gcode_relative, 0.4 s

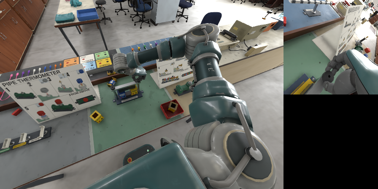R 518 -185 167, 1 0 -100, 26 -97 0, 20, tips 14 29 124, 24 64 125, 5 63 125, -10 41 57, -22 41 52. Base. Head -24 57. Camera 118 -32 651, 49 -22 -84, -41 -91 0

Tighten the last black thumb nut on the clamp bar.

G91 G1 X0.6 Y0.1 Z-0.2 A0.1 B-0.3 C-47.4 S4.7
M100 (ring) 0.2 0.9 -1.1
